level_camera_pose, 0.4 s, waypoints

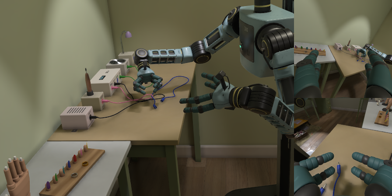R -57 644 1644, 14 53 -83, -99 0 -17, 35, tips 19 -25 110, 19 26 110, -19 26 110, -19 -26 110. L 107 457 1126, -75 7 66, 61 -32 72, 112, tips 19 66 131, 19 -66 131, -19 -66 131, -19 66 131. Base. Camera 1528, -4 38 93, 99 11 0
R486661661514553417401500483035t500500500i500500500m500500500r500500500 L527614531425507566561468572112t500500500i500500500m500500500r500500500 B500500500

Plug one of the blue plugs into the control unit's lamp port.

R488663661523552418404501473035t500499500
